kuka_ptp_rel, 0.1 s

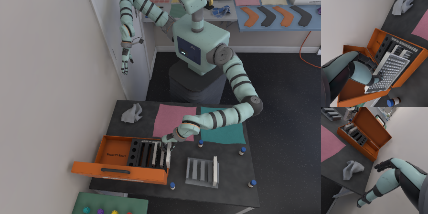R joints -34 135 54 123 112 -46 49, 430 -177 274, 0 0 -100, 86 50 0, 81, tips 13 -10 103, 18 89 104, 3 90 105. L joints 63 76 -47 90 106 -65 -10, 591 339 187, 21 20 -96, -65 76 2, 9, tips 14 -28 104, 18 -50 105, 4 -49 105. Torso joints 245. Base. Camera 805 623 1010, -34 -49 -80, -75 66 -8

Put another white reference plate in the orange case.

L: PTP_REL {A1 1.78, A2 -2.37, A3 -0.83, A4 -1.14, A5 -1.41, A6 -0.86, A7 1.80}
L: GRIP(0.0)
